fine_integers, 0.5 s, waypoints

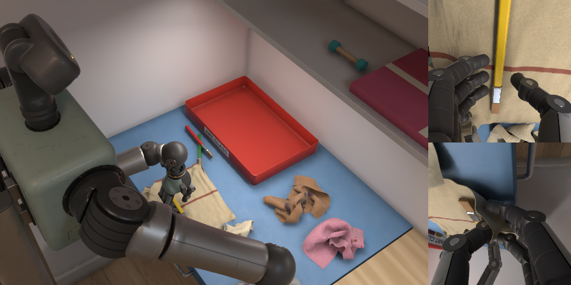R 330 5 32, 24 53 -81, -97 14 -20, 0, tips 0 -4 142, 23 -8 143, 0 9 150, -23 -7 143. L 394 87 38, 0 0 -100, 99 -11 0, 27, tips 0 24 145, 23 -21 147, 0 -21 147, -23 -21 147. Base. Camera -92 -763 1349, 41 55 -73, 81 -59 1
33049,497,3209,-17283,18699,3216,0,0,-352,14228,2303,-786,14315,0,942,15036,-2303,-669,14288,39437,8709,3828,-23375,-20915,-18,2709,0,2359,14488,2303,-2150,14696,0,-2120,14691,-2303,-2128,14684,0,0,0

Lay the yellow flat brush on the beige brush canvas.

33123,555,3185,-17438,18547,3169,0,0,661,13723,2303,-801,14313,0,-842,14264,-2303,-701,14269,39556,8870,4228,-23439,-20909,-9,2706,0,2376,14484,2303,-2220,14693,0,-2226,14681,-2303,-2152,14686,-1,88,3
